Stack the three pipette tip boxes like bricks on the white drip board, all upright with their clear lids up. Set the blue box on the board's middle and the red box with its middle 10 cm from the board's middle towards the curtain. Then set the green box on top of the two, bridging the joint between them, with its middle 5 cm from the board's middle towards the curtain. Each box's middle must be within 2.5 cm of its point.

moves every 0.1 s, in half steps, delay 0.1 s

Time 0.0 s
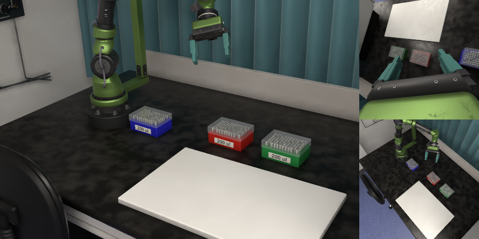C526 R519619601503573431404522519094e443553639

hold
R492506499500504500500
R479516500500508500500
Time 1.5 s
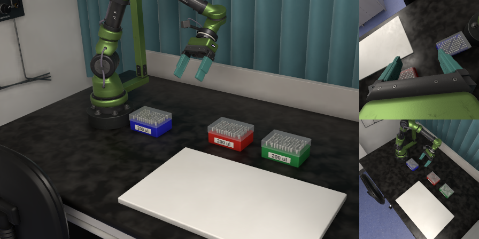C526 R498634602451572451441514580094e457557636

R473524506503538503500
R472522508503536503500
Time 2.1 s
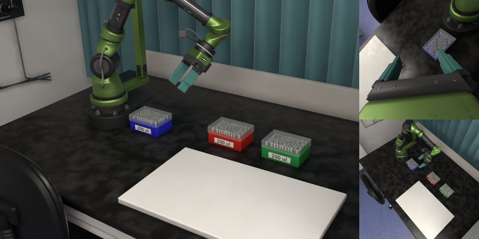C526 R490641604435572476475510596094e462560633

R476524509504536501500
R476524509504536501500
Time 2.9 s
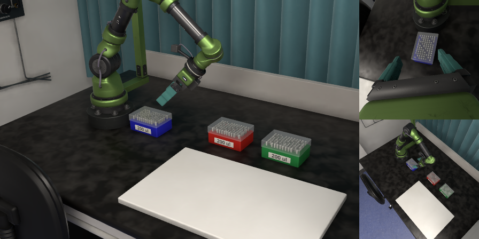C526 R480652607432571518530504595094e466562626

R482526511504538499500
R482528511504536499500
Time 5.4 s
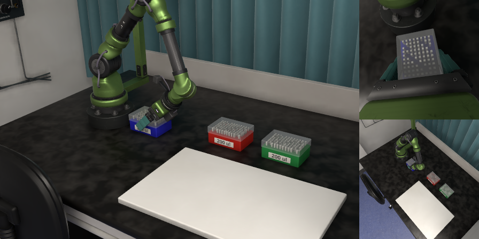C526 R464678617443570543560500580088e472569618

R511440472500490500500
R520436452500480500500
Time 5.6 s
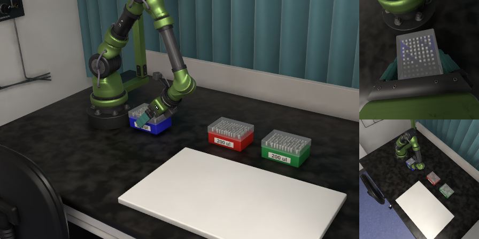C526 R465674617443570542559500580088e469566619

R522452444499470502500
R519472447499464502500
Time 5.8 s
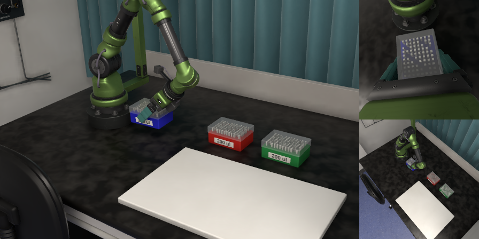C526 R467667612440570538554500584088e466564620

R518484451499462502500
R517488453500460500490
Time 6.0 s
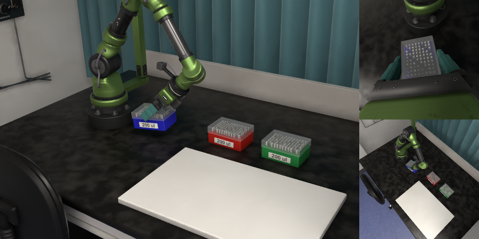C526 R469664606435570530542500591080e467564621

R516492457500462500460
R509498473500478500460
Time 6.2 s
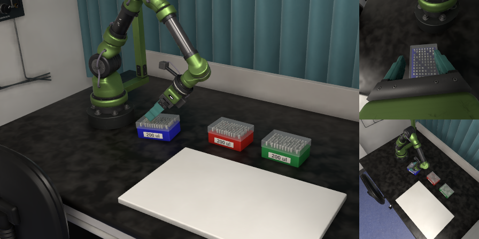C526 R471662601431570520529500596075e468565621

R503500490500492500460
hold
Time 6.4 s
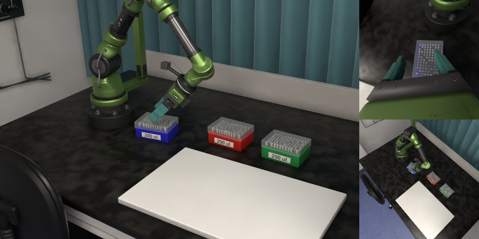C526 R472662597430570514519500598075e469565621

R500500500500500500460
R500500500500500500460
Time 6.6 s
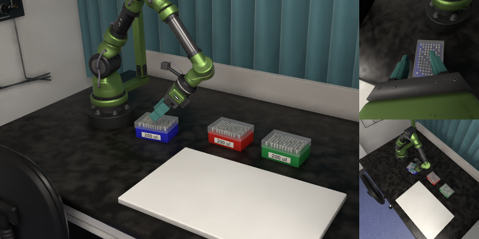C526 R472662597430570513518500598047e469565621

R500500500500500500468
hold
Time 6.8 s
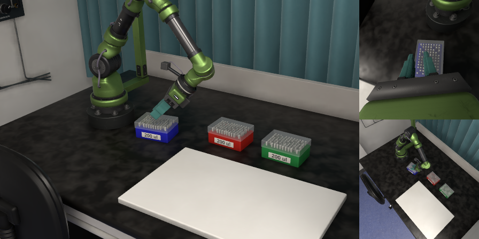C526 R472662597430570513518500598018e469565621

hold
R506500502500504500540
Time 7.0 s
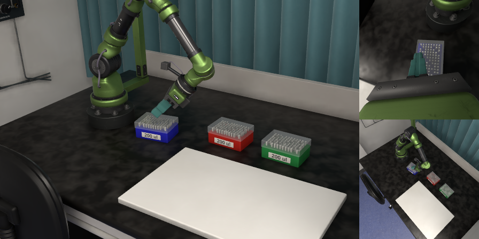C526 R472662597430570513518500598000e469565621

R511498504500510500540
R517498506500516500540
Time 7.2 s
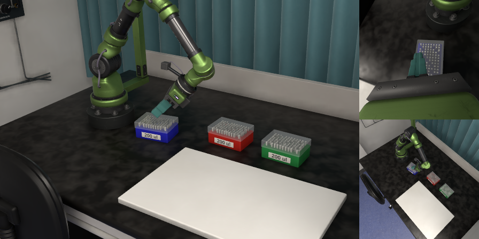C526 R472662597430570514519500598000e469565621

R523498507500522500540
R525498508501526503540
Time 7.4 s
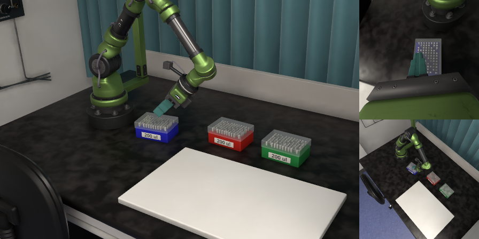C526 R474661598431570517525500597000e470566620

R524500510501526503540
R518506510500518500540
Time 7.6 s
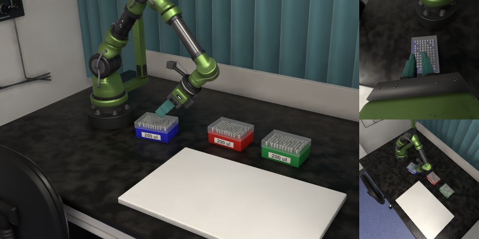C526 R477661599432569524534500594025e471567619

R512510508500510500540
R504508506500504500540
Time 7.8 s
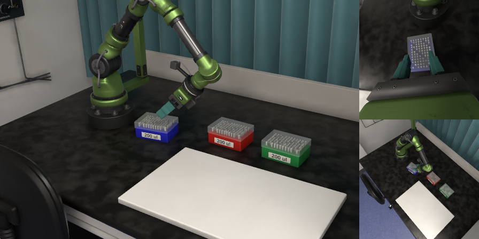C526 R479662600434569529541500591054e472569618

R499506504500502500500
R497504501
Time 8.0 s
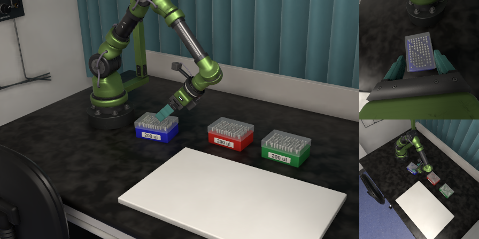C526 R480663601434569531543500590083e473569618

hold
hold
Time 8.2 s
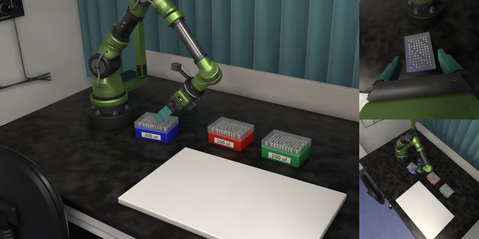C526 R479663601435569531543500590094e473569618

hold
R493510502
R486522504
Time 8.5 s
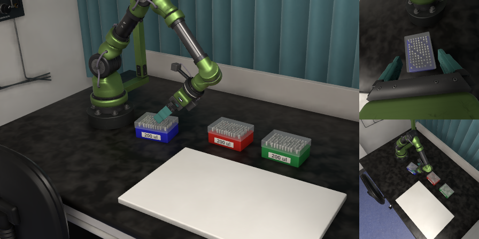C526 R479663601435569531543500590094e473569617

R479534508
R474542510
